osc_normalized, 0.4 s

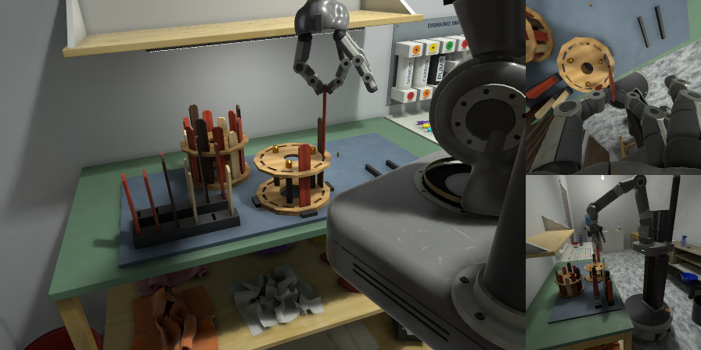R 495 -140 308, -5 -6 -100, -72 -69 7, 0, tips 0 -14 175, 30 94 176, 0 10 177, -30 100 174. Base. Camera -137 426 521, 76 -46 -46, -55 -84 -6

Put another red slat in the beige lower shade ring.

[-0.001, 0.001, -0.150, 0.000, 0.000, 0.000, 1.00, 0.000, 0.000, 0.000, 0.000, 0.000, 0.000, 0.000, 0.000, 0.000, 0.000, 0.000, 0.000, 0.000, 0.000, 0.000]
